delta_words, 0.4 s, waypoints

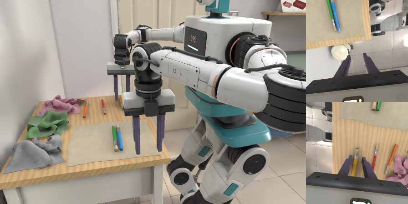R -145 418 974, -4 100 -2, -98 -5 -21, 40. L -11 379 525, 0 100 0, 98 0 22, 51. Base. Camera 1270, 0 41 91, 100 0 0

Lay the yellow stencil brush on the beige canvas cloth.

R left 6 down 3 away 36 tipaway 0 L left 1 away 1 ccw 1 close 1 B500500500
